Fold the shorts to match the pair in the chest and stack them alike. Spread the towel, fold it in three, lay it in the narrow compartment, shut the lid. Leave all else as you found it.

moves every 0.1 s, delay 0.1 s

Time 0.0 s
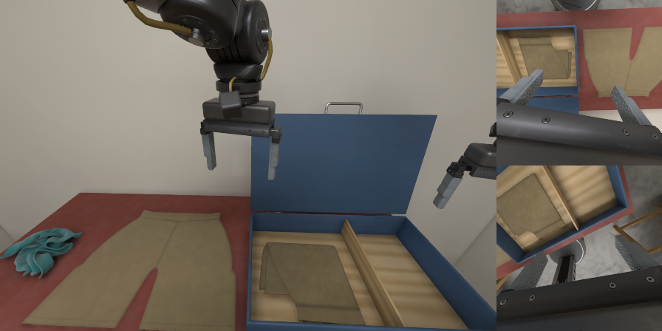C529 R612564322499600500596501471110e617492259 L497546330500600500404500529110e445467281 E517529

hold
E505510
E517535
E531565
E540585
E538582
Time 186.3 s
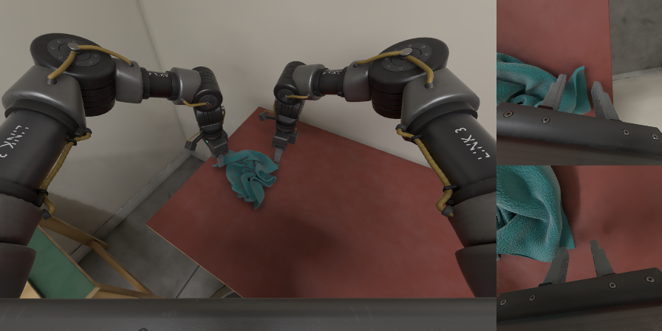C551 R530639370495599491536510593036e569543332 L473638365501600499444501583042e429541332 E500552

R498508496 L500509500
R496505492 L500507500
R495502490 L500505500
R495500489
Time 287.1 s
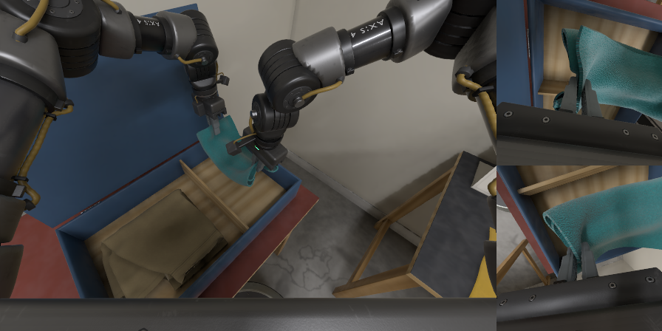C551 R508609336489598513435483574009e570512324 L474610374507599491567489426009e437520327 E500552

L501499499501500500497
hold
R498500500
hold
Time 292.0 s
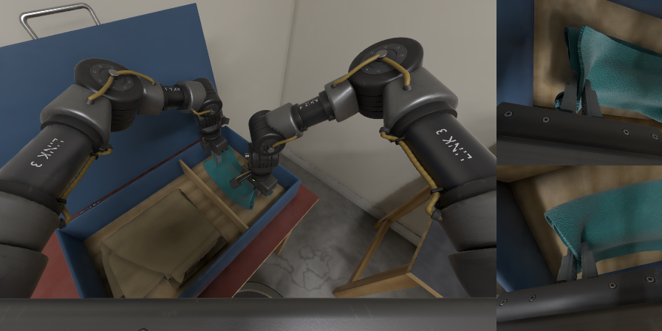C551 R508649338495600505429493570009e560542332 L471649375505600495571493429009e436550332 E500552

R501506499 L500506500
R501506499499500499500 L500507500
R501506499 L500506500
R500507499 L499506501
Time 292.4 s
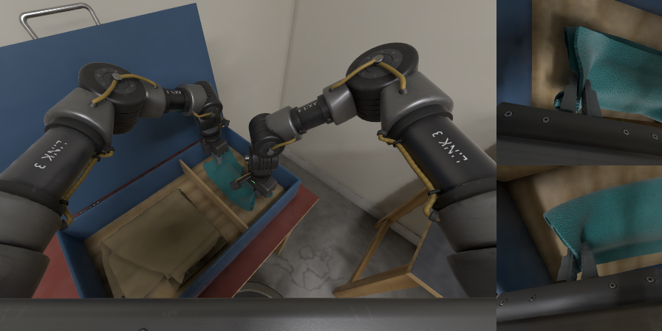C551 R508651337495600504429493571009e560544332 L471652375505600495570493429009e437552332 E500552

R500507499 L499506501
R500507499 L499507500
R500506500 L500506500
R500506500 L500506500
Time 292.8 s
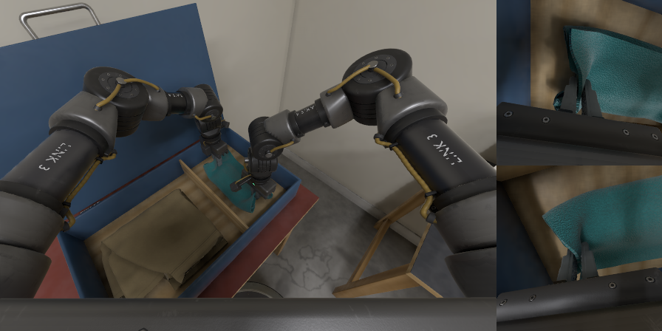C551 R508654337495600504429494571009e559547332 L470654375505600495570493429009e437554332 E500552

R500505500 L500505501
hold
hold
hold
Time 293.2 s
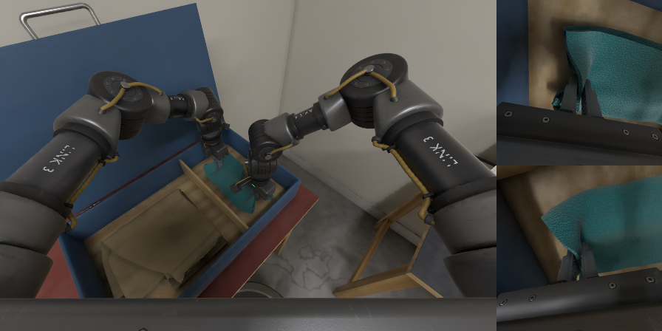C551 R508656337495600504429494571009e559548332 L471656375505600495571493429009e438555332 E500552

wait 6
R501500499500500500521 L500500500500500501521
hold
hold
hold
R499499500500500499528 L500500499500500500528
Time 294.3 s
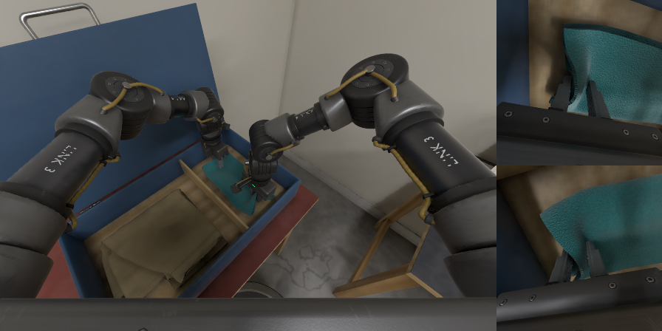C551 R508656337495600504430494571030e559548332 L470656375504600495570494429030e438555332 E500552

hold
hold
hold
R501500500500500500526 L500499500500500500526
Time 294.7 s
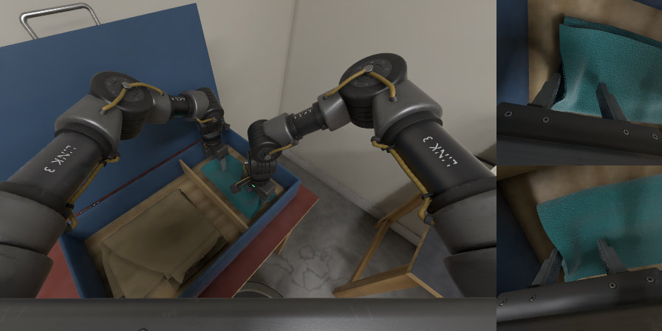C551 R508656337496600504430494571058e559548332 L471656375504600495570494429058e438555332 E500552

hold
hold
hold
hold
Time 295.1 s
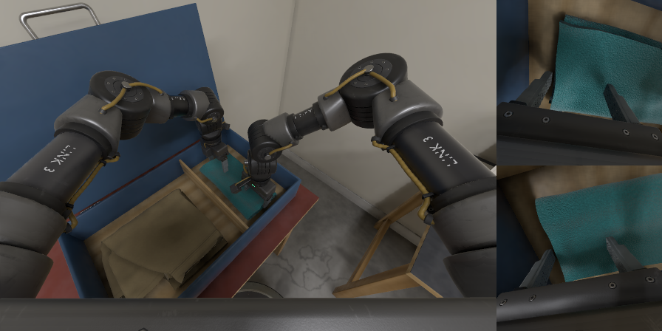C551 R508656337496600504430494571084e559548332 L470656375504600495570494429084e438555332 E500552

hold
R500499500 L500499500
R500495500e499494500 L500495500e500495500
R500489500e499487500 L500489500e500489499
R500481500e500480500 L500481500e500481499
R500475499e501476500 L500475499e499476500
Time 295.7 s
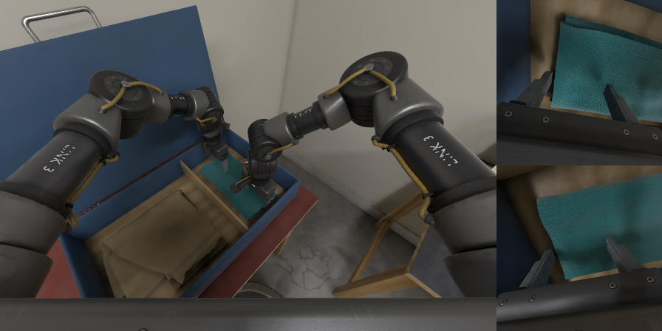C551 R508656337496600504429494571084e559547332 L470656375504600495570494429084e438555332 E500552

R500472499e502474500 L500472499e498473500
R500475499e501476500 L500475500e499477500
R500477500e501477500 L500477500e500477500
R500479500e500478500 L500479500e500480499
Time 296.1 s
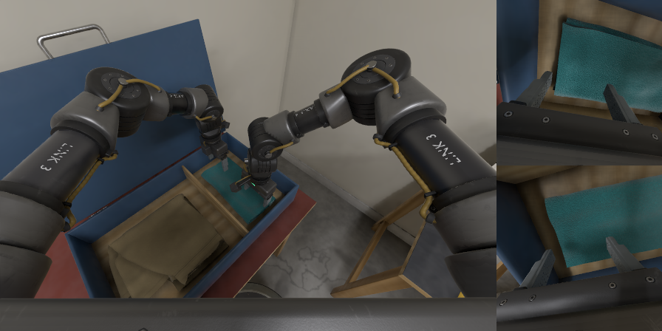C551 R508654337496600504430494571084e559546332 L470654375504600495570494429084e438554332 E500552

R500478500e500477500 L500478500e500478499
R500477500e500477500 L500477500e500478499
R500478500e500478500 L500477500e500477500
R500479500e500479500 L500479500e500479500
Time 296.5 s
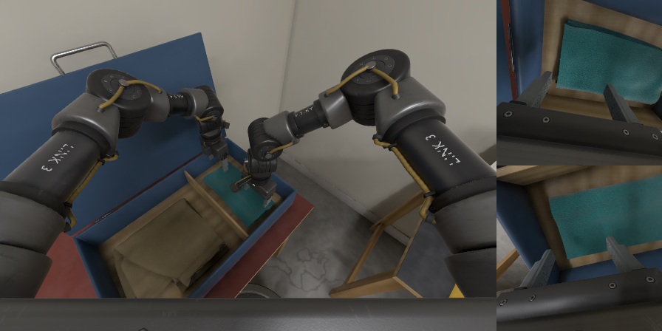C551 R508654337496600504430494571084e559546332 L470654375504600495570494429084e438554332 E500552

R500482500e500481500 L500482500e500482499
R499481500e500481500 L500481500e500481500
R500481500e501481500 L500481499e499481500
R500483500e501483500 L500483499e500482500
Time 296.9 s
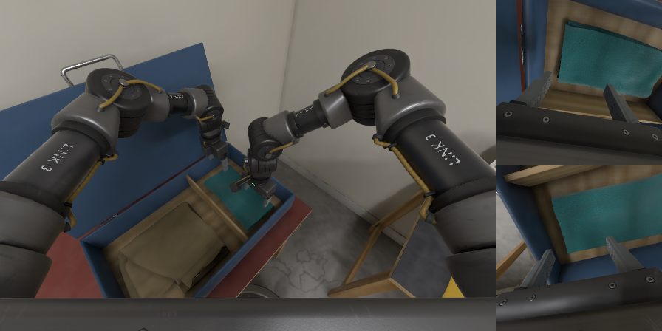C551 R508654337496600504429494571084e559546332 L470654375504600495570494429084e438553332 E500552

R500482499e501482500 L500483499e500483499
R500480499e500480500 L500480500e501479499
R500479500e500478500 L500478501e501478499
R500483500e499481500 L500482500e502481500
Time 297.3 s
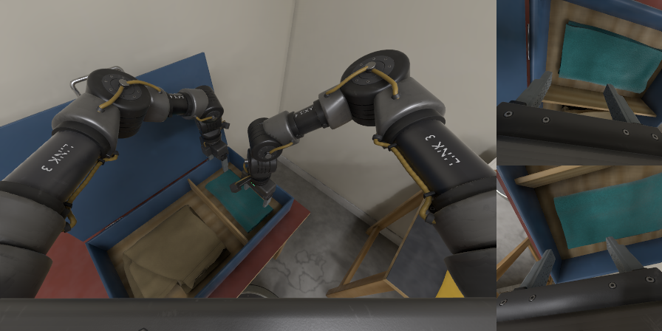C551 R508655337496600504430494571084e559546332 L470654375504600495570494429084e438554332 E500552

R500490500e499488500 L500490499e501489499
hold
R500499500
hold
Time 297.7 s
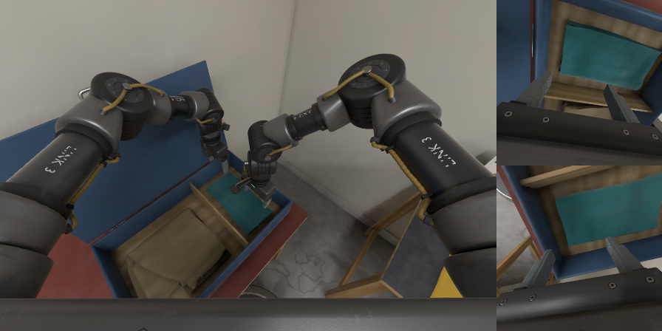C551 R508656337496600504430494571084e558548332 L470656375504600495570494429084e438556332 E500552

hold
hold
B500500501
B496500506
B490500517
